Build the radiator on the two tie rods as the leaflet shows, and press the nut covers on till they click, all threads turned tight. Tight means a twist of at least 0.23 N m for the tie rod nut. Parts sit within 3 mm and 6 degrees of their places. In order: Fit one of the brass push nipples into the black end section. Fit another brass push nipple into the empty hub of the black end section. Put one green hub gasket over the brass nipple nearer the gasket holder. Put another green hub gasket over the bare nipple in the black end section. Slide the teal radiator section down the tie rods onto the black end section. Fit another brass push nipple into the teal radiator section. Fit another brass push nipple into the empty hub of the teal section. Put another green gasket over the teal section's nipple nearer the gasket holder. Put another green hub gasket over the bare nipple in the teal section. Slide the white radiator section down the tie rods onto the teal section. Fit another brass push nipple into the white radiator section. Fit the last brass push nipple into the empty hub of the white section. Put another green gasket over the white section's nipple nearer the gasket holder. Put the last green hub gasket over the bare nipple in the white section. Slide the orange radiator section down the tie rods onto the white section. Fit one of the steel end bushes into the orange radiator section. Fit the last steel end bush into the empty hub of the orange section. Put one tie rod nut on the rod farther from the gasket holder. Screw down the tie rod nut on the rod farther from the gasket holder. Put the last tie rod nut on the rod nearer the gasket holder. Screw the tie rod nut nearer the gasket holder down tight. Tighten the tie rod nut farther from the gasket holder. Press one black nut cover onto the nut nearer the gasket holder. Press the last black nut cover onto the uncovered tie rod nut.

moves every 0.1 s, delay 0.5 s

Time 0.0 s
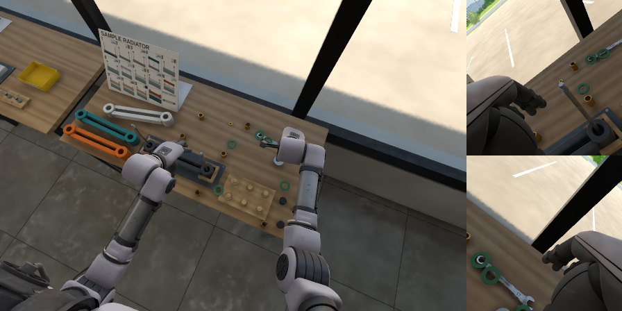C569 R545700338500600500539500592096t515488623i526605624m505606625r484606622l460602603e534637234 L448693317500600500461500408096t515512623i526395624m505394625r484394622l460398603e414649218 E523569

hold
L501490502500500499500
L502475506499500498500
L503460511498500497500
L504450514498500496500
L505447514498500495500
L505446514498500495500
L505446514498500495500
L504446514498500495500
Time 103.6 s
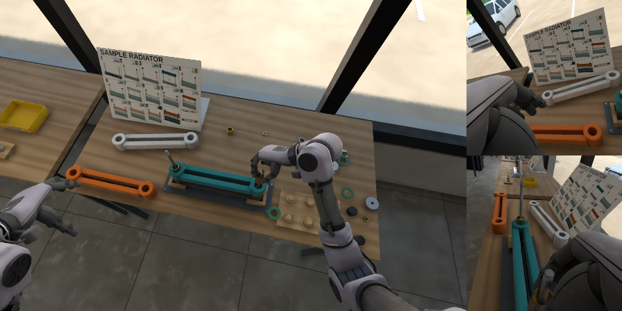C564 R518669312473590466426502567017t515530624i522560625m505563626r488542556l472539551e567651240 L401634280519598506530500405096t515512623i526395624m505394625r484394622l460398603e400635187 E483564

R499513499
R499509500
Ri500496499r500501499l500501500
R500503500
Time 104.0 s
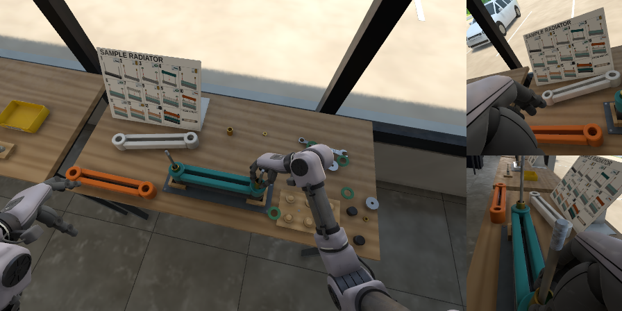C564 R518681312473590467426502567016t516529624i522559625m505562625r488542556l472539551e566652236 L401634280519598506530500405096t515512623i526395624m505394625r484394622l460398603e400635187 E483564

hold
R500502500
R500497500
R500493500
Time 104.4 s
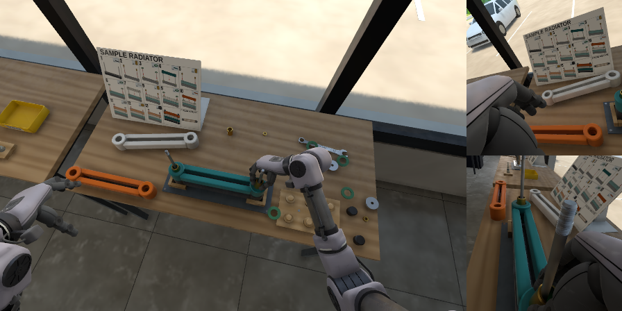C564 R517684312473590467426502567016t516528625i521559625m505561624r488543556l472540551e566652235 L401634280519598506530500405096t515512623i526395624m505394625r484394622l460398603e400635187 E483564

R499489500t499516495
R500488501
R500491501
hold
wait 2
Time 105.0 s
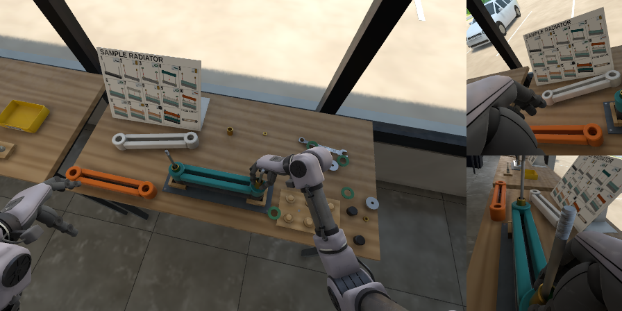C564 R518682312473590467426502567016t516529624i522559625m505562625r488543555l472540551e566652235 L401634280519598506530500405096t515512623i526395624m505394625r484394622l460398603e400635187 E483564

R500502500505500496500
R500504499510500493500
R500505498509500494500
R501506500
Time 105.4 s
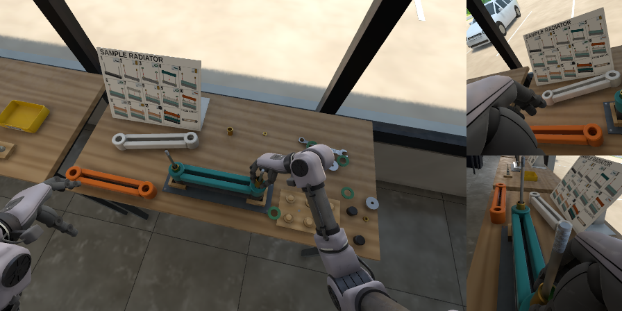C564 R517680312473590467426502567016t515530624i522559625m505562625r488543555l472540551e566652236 L401634280519598506530500405096t515512623i526395624m505394625r484394622l460398603e400635187 E483564

R501506501
R500505500t502514496m500491496
R499504500
R500504500
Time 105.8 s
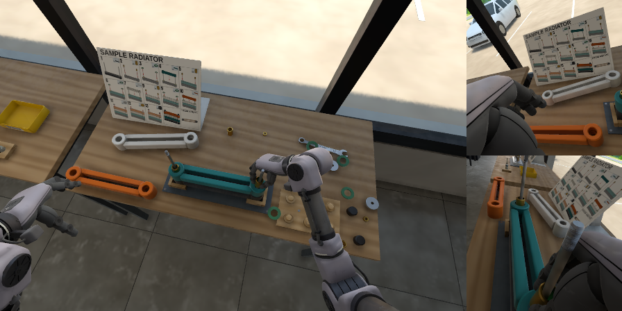C564 R518681312479595476426500567016t515530624i522560625m505563626r488543555l472540551e562653232 L401634280519598506530500405096t515512623i526395624m505394625r484394622l460398603e400635187 E483564

hold
hold
hold
Rt500507498i500498499m500496498
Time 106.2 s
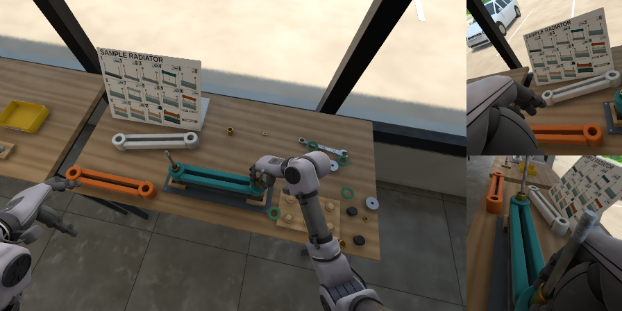C564 R518683312479595477426500567016t515530624i522560625m505563625r488543555l472540551e561653231 L401634280519598506530500405096t515512623i526395624m505394625r484394622l460398603e400635187 E483564

R500500499t499500500i500499500m500499500
Rt500499500i500501500m500501500
hold
R500499500t501500500i500501500m500501500
Rt500499500i500502500m500501500
Rt500495500i500505500m500505500r500500501
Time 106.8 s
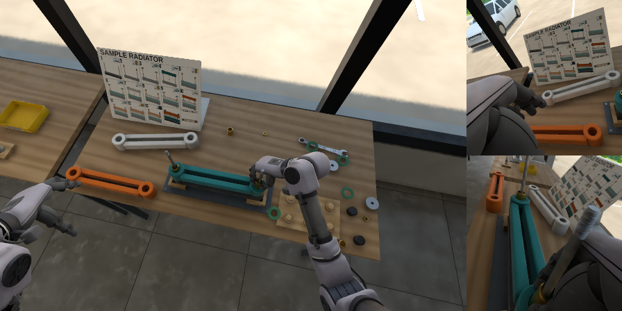C564 R518684312479595477426500567017t515530624i522560625m505563625r488543555l472540551e561653231 L401634280519598506530500405096t515512623i526395624m505394625r484394622l460398603e400635187 E483564

Rt500493500i501510500m500508500r500498505l500498504
Rt500496500m500506500r500499505l501497505
Rr500499505l501498506
R500498500r500499505l500499504
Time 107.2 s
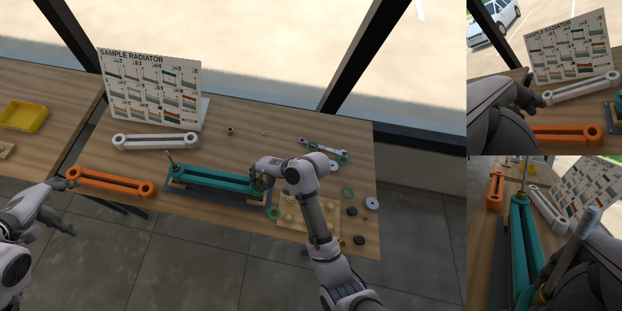C564 R518684312479595477426500567020t515528624i522561625m505564625r488543555l472540551e561653230 L401634280519598506530500405096t515512623i526395624m505394625r484394622l460398603e400635187 E483564

R501491501r500499505l500500503
R503484503
R509478510
R515476517
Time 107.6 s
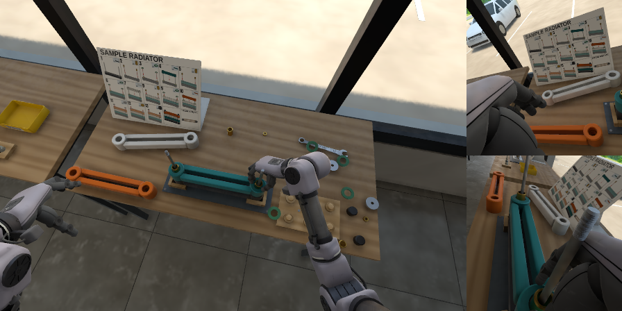C564 R518684312479595477426500567034t515522624i523570625m505571625r488541559l473538554e561653231 L401634280519598506530500405096t515512623i526395624m505394625r484394622l460398603e400635187 E483564

R517479520
R515484517
R509492509
hold
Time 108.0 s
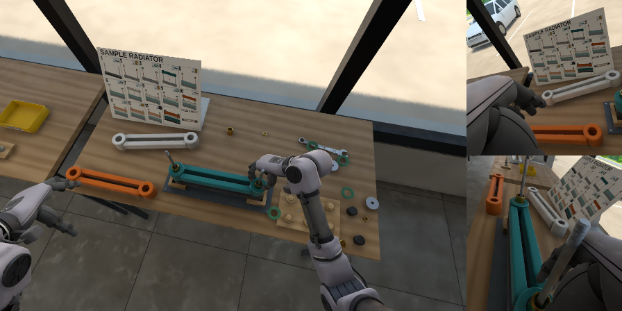C564 R518680312479595477426500567034t515522624i523571625m505572625r489541565l473537559e562653232 L401634280519598506530500405096t515512623i526395624m505394625r484394622l460398603e400635187 E483564

R500500500
hold
hold
Rt499497501i500505501m500496498
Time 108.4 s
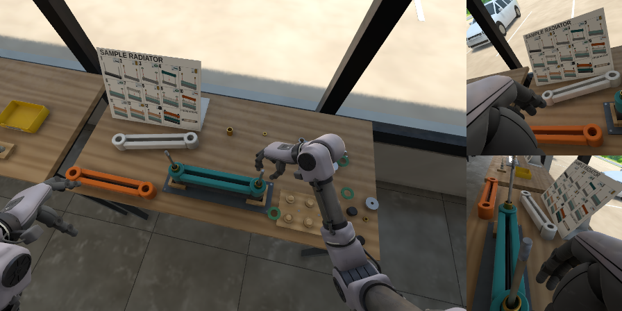C564 R524672319479595477426500567034t515522624i523571625m505572625r489541566l473538559e571650241 L401634280519598506530500405096t515512623i526395624m505394625r484394622l460398603e400635187 E483564

Rt499486502i501516502m500483487
Rt500475501i503526501m500476471
Rt501472498i503526498m500479457
Rt501480497m500489469
Rm500497485
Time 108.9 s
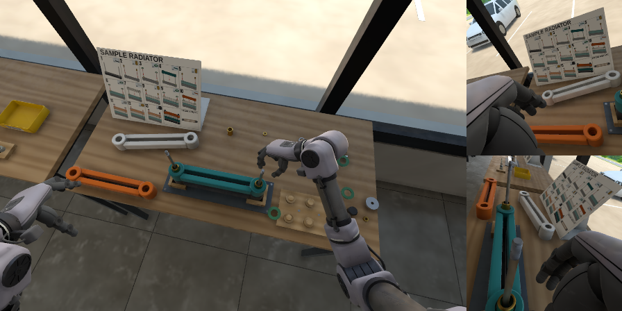C564 R525671320479595477426500567035t515522624i523572625m505572625r489541566l473538559e572650242 L401634280519598506530500405096t515512623i526395624m505394625r484394622l460398603e400635187 E483564

Rm500499494
Rt500499500m500501495
R502501500t500505502i500498501
R514506503501502499500t500509502i500495501
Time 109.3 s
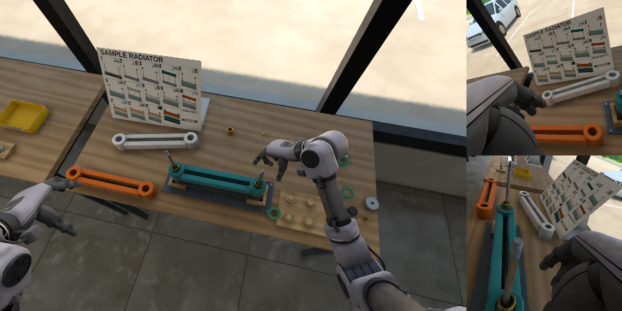C564 R525671320479595477426500567059t515498626i525598627m505546593r489541566l473538559e572650242 L401634280519598506530500405096t515512623i526395624m505394625r484394622l460398603e400635187 E483564

R529511506502504498500t499511501i499492501
R542516507503505498500t499511500i499491500
R549519509504506498500t500509496i499491499
R550519509505507498500t500509491i499490494
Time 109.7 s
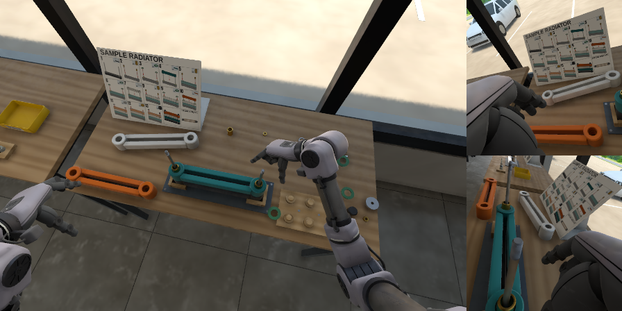C564 R525671320479595477426500567071t515488623i526604625m505543576r489541566l473538559e572650242 L401634280519598506530500405096t515512623i526395624m505394625r484394622l460398603e400635187 E483564

R550519509505507498500t500509487i499490490
R551520509505507498500i499491487
R550520510504506498500t500504493i500497493
R550520510504507498500i500498496
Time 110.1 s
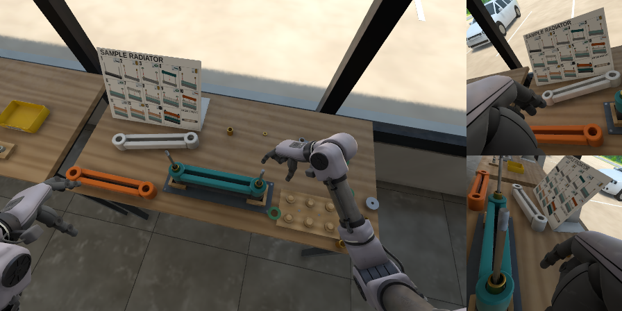C564 R538676323480596481430500571051t515502625i525593626m505544574r489541566l473538559e590646239 L401634280519598506530500405096t515512623i526395624m505394625r484394622l460398603e400635187 E483564

R551520510505507497500t501504499i500498500
R551520509505507497500t500501499i500499499
R550520509504506497500t500502500i500498500
R550520510504507498500t500504499i500495498m500500498r500500498l500500499
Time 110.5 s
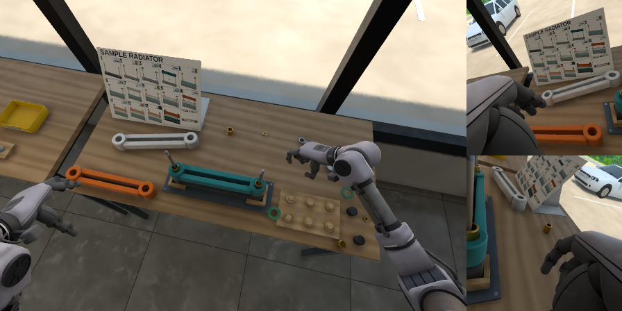C564 R556683326481598488436497577034t515513612i524580615m505544574r489541566l473538559e604639237 L401634280519598506530500405096t515512623i526395624m505394625r484394622l460398603e400635187 E483564

R549519509504507498500t500499499i500500498m500499500r500499501l500500501
R550520509505507497500t500501499i500499498r500499501l500500501
R549519509505506497500t500497500i500503500m500500501
R541517508504505498500i500502500
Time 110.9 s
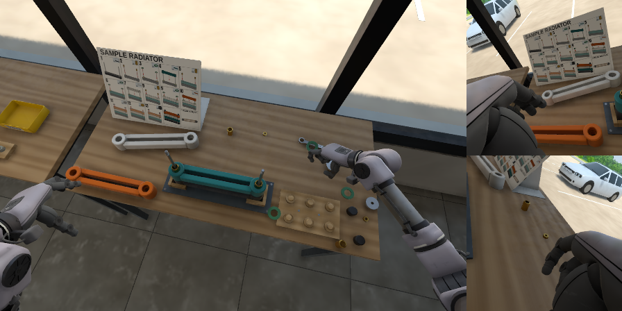C564 R577691331484599496443494582030t516516610i524578612m505544574r489541566l473538559e616631236 L401634280519598506530500405096t515512623i526395624m505394625r484394622l460398603e400635187 E483564

R534513507503505498500
R520508504
hold
hold
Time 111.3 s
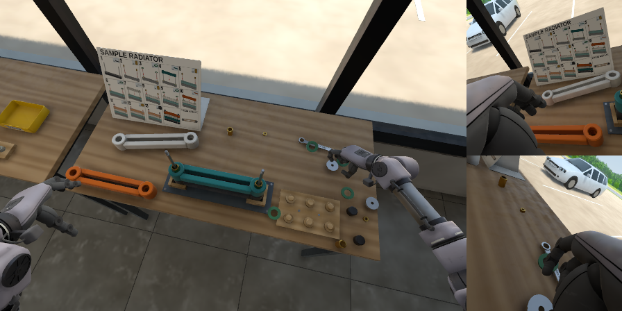C564 R599700335487599503451491587027t515517608i524576610m505543574r489540566l473537560e620626238 L401634280519598506530500405096t515512623i526395624m505394625r484394622l460398603e400635187 E483564

hold
R490490496499500501500
R479480493499500503500
R474476491499500504500
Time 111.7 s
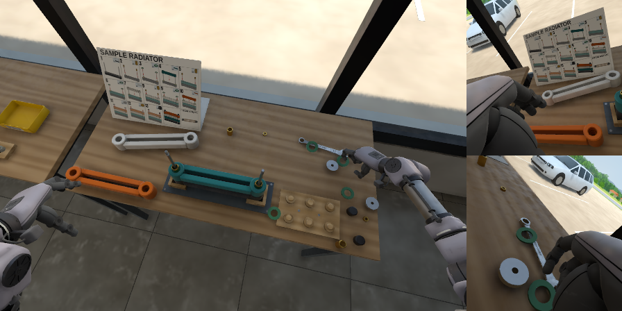C564 R613705338489599508457488589030t515515609i524578610m505544574r489540566l473538560e620625241 L401634280519598506530500405096t515512623i526395624m505394625r484394622l460398603e400635187 E483564

R476479492498500504500
R485487495
hold
hold
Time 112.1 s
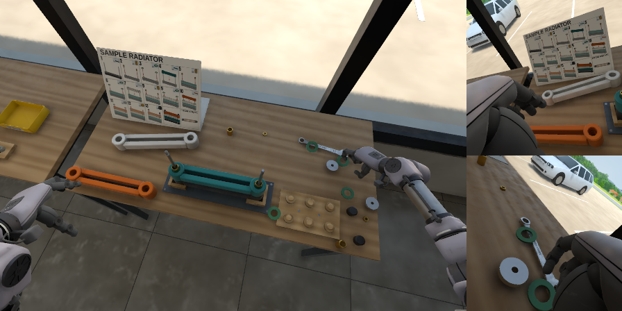C564 R611704338489599507457488589030t515515609i524578610m505544574r489540566l473538560e620625240 L401634280519598506530500405096t515512623i526395624m505394625r484394622l460398603e400635187 E483564

hold
hold
hold
hold
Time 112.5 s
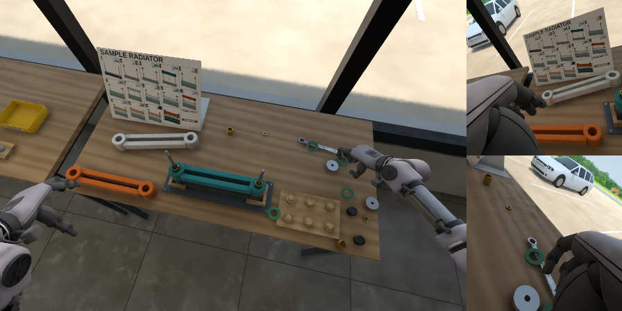C564 R602696334485599505457489590031t515515609i524578610m505544574r489540566l473538560e625621235 L401634280519598506530500405096t515512623i526395624m505394625r484394622l460398603e400635187 E483564

R501500500
hold
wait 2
B500496500
B500483501
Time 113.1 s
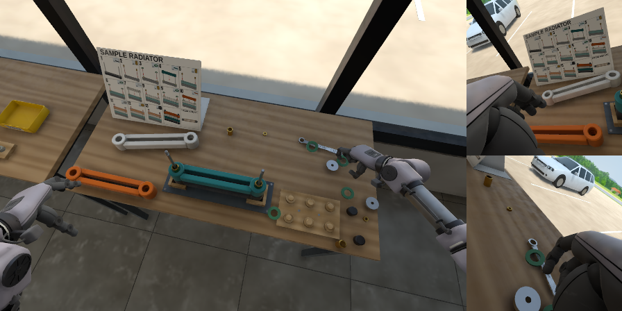C564 R602696334484599505457488590031t515515609i524578610m505544574r489540566l473538560e625620235 L401634280519598506530500405096t515512623i526395624m505394625r484394622l460398603e400635187 E483564

B499468502
B499459503
B499462503
B499474502
hold
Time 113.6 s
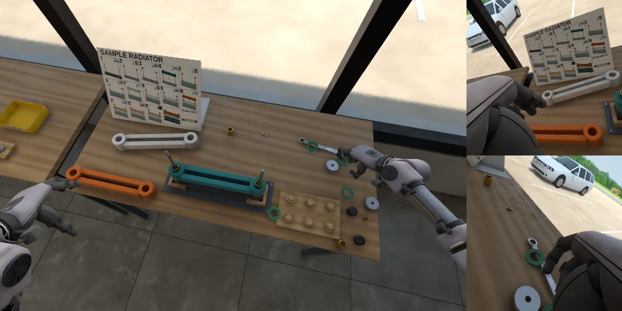C564 R602696334484599505457488590031t515515609i524578610m505544574r489540566l473538560e625620235 L401634280519598506530500405096t515512623i526395624m505394625r484394622l460398603e400635187 E483564

hold
hold
hold
hold
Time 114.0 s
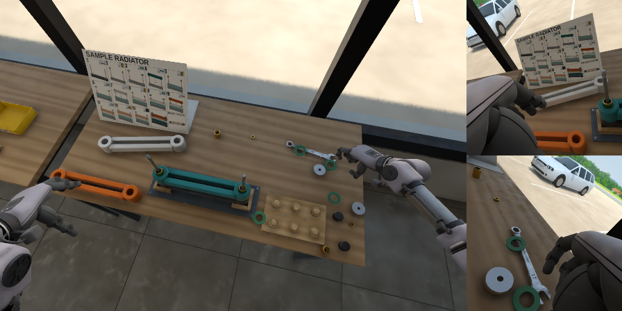C564 R603695334485599505457488590031t515515609i524578610m505544574r489540566l473538560e624620235 L401634280519598506530500405096t515512623i526395624m505394625r484394622l460398603e398635187 E483564

hold
hold
R496510499
R493520498500500501500
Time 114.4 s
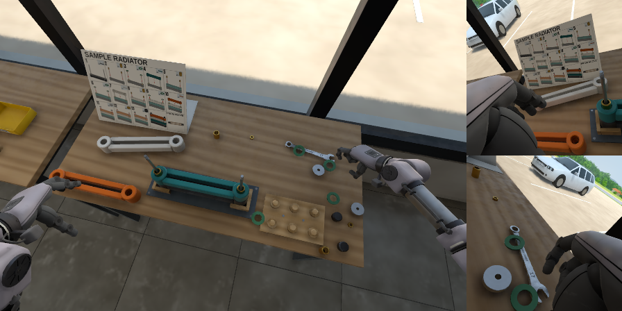C564 R602696334484599505457488590031t515515609i524578610m505544574r489540566l473538560e626620236 L401634280519598506530500405096t515512623i526395624m505394625r484394622l460398603e400635187 E483564

R489525497499500502500
R491523497
R495514499
hold
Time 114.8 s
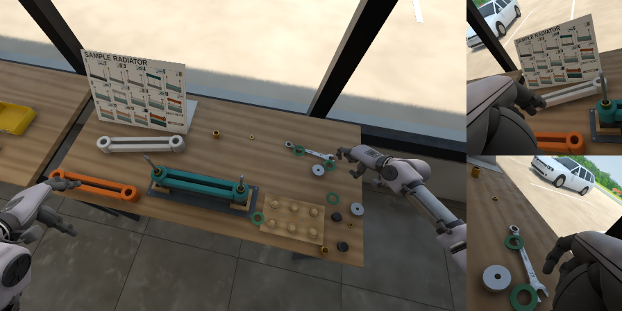C564 R602696334484599505457488590031t515515609i524578610m505544574r489540566l473538560e625620236 L401634280519598506530500405096t515512623i526395624m505394625r484394622l460398603e400635187 E483564

R500500500
hold
R500501502
R500507513
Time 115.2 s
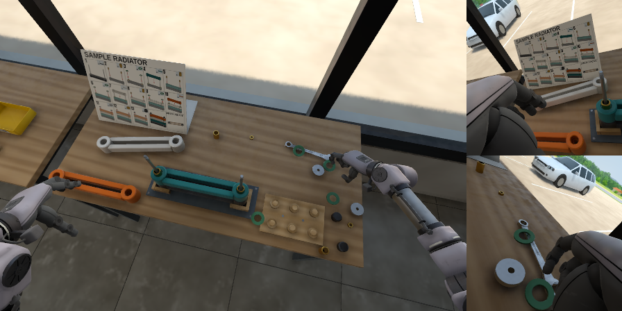C564 R598705333483598504457488590031t515515609i524578610m505544574r489540566l473538560e619628236 L401634280519598506530500405096t515512623i526395624m505394625r484394622l460398603e400635187 E483564

R498515524500500501500
R497520525
R498521517
R501519509
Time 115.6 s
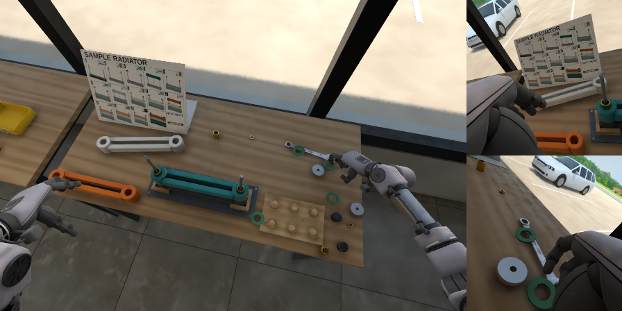C564 R598706333483598504457489590031t515515609i524578610m505544574r489540566l473538560e618629236 L401634280519598506530500405096t515512623i526395624m505394625r484394622l460398603e400635187 E483564

R501514504
R500508502
hold
hold
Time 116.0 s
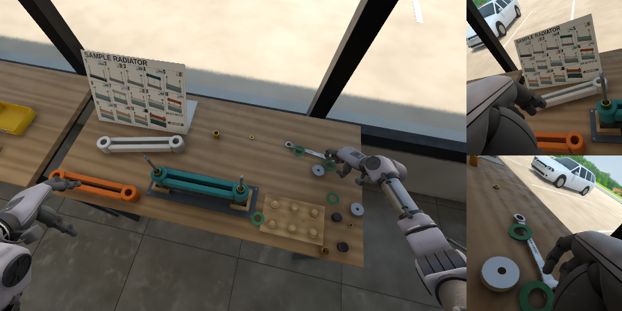C564 R598712341482598504457488590031t515515609i524578610m505544574r489540566l473538560e610633244 L401634280519598506530500405096t515512623i526395624m505394625r484394622l460398603e400635187 E483564

Rt500502500i500498500
Rt500505500i500495500
hold
Rt500504500i500495500
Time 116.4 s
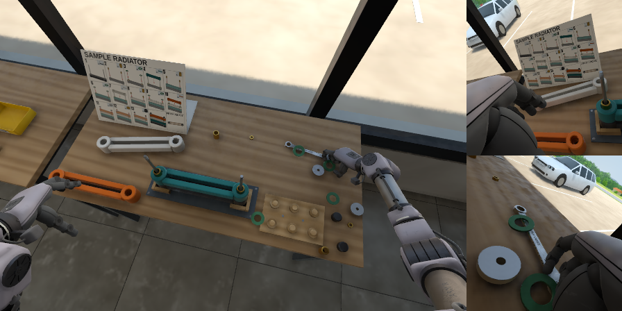C564 R597717343482598504457488590031t515515609i524578610m505544574r489540566l473538560e604635250 L401634280519598506530500405096t515512623i526395624m505394625r484394622l460398603e400635187 E483564

Rt500501499i500499499
Rt500504499i500497499m500500499r500501499l500500499
R500500500i500496499m500500497r500500497l500500497
R500493500t501505499i500495498
R499484500t501506499i500494498m500500497r500500497l500500497
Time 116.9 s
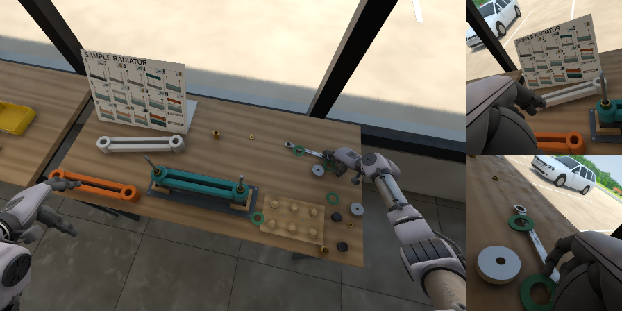C564 R598717343482598504457488590025t515519609i523574610m505544574r489540566l473538560e604635250 L401634280519598506530500405096t515512623i526395624m505394625r484394622l460398603e400635187 E483564

R497471498t501505499m500500497r500500497
R491462495499500501500t501504499i500496499m500500497r500500497l500500498
R480460490497500502500m500500497r500501498l500501498
R468463485496500503500t501505499i500495499m500500497r500501498
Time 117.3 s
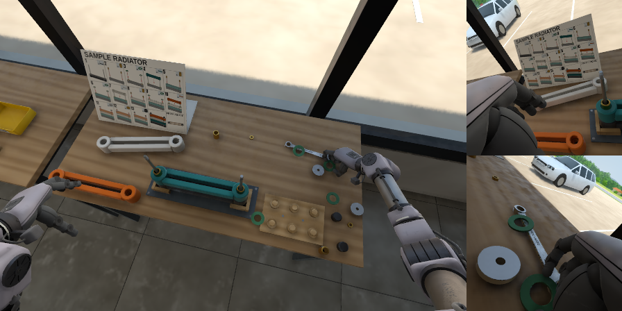C564 R598716343482598504457488590024t515519609i523574610m505544572r489540564l473538557e605635249 L401634280519598506530500405096t515512623i526395624m505394625r484394622l460398603e400635187 E483564

R460465482495500503500m500500497r500501498l500501498
R459467481495500504500t501506499i500494498r500501498l500501498
R459466481495500504500t501507498i500493497m500501498r500501498
R460468481495500504500m500501498r500501498l500501498
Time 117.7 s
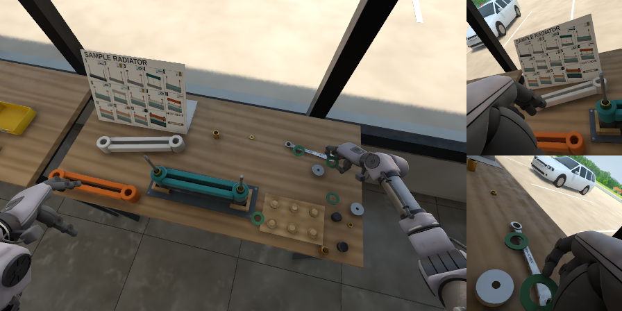C564 R594702341481598503458489590025t515519609i523574610m505544568r489540560l473538555e613631242 L401634280519598506530500405096t515512623i526395624m505394625r484394622l460398603e400635187 E483564

R459467480495500504500t501508498
R459467480494500504500r500501499
R459467481494500503500m500500499
R460468482495500503500
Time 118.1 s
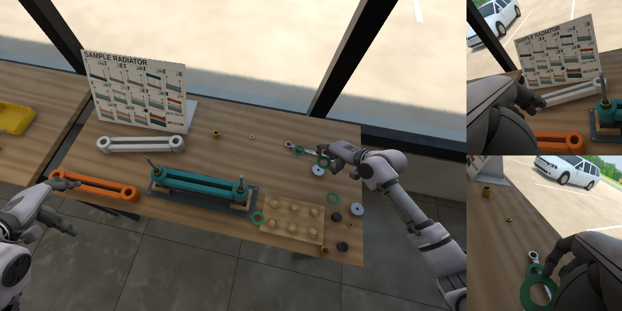C564 R579689334478597497458493591024t515519609i523574610m505544565r488542558l473539552e616630236 L401634280519598506530500405096t515512623i526395624m505394625r484394622l460398603e400635187 E483564

R464472484496500503500
R472478486496499503500
R484486492
R495495498
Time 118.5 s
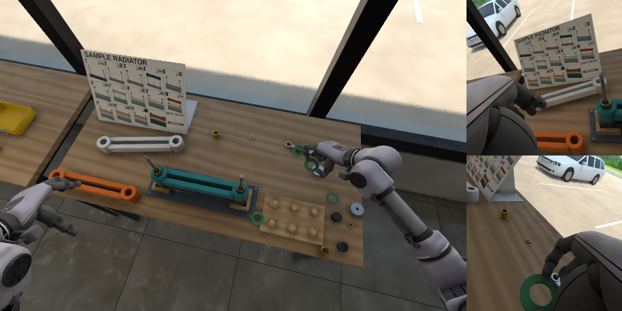C564 R562675325473596490459498591025t515519609i523574610m505545563r488543556l472540551e616631232 L401634280519598506530500405096t515512623i526395624m505394625r484394622l460398603e400635187 E483564

Rt501506498i499493498
Rt502504499i500496499
Rm500500502r500499501l500500501 B500501500
R500500500m500500503r500499502l500499502 B501510500
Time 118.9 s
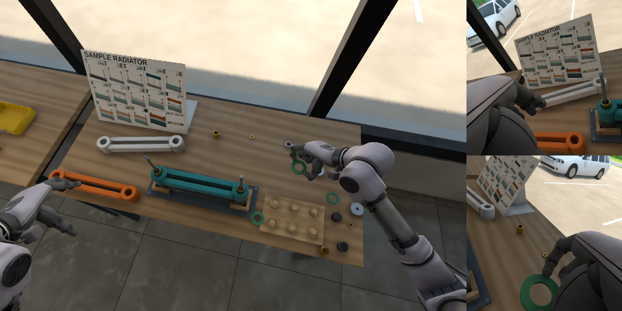C564 R548664319470594485458501591025t515519609i523574610m505545563r488543556l472540551e609637232 L401634280519598506530500405096t515512623i526395624m505394625r484394622l460398603e400635187 E483564

Rr500499503 B502525500
Rt500504499m500499502 B504538500
B504540501
B503530501
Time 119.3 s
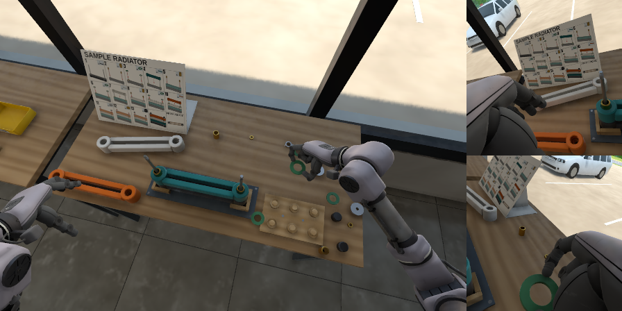C564 R548664319470594484458502591025t515519609i523574610m505545563r488543556l472540551e608637232 L401634280519598506530500405096t515512623i526395624m505394625r484394622l460398603e400635187 E483564

B501514500
hold
hold
hold
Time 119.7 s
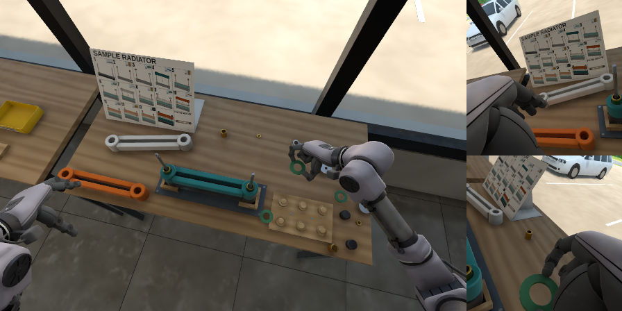C564 R548664319469594484458502591025t515519609i523574610m505544566r488542559l473539553e611637233 L401634280519598506530500405096t515512623i526395624m505394625r484394622l460398603e403635188 E483564

hold
hold
R499499499
R490492496499500501500
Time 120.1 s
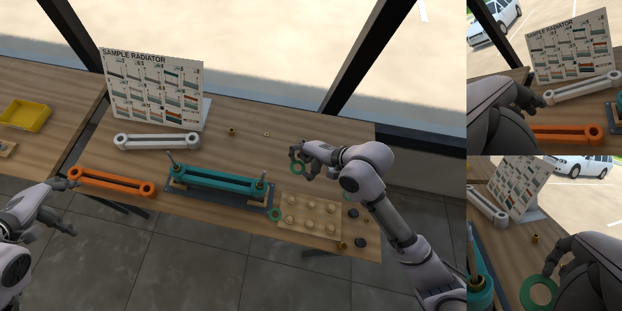C564 R548664319470594484458502591024t515519609i523574610m505544566r488542559l473539553e608637232 L401634280519598506530500405096t515512623i526395624m505394625r484394622l460398603e400635187 E483564

R480485491498500502500
R471477487497500502500
R468475485496500502500
R470476486496500502500t501504499l500500501
